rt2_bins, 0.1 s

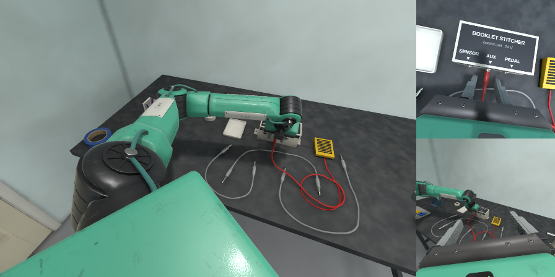R 517 -31 332, 48 86 -18, 87 -43 26, 110. L 641 368 59, 31 23 -92, 58 -81 0, 40. Camera 101 69 594, 40 59 -70, 83 -56 0

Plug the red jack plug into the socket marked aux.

0 128 128 128 128 128 128 0 124 125 139 128 128 128 162
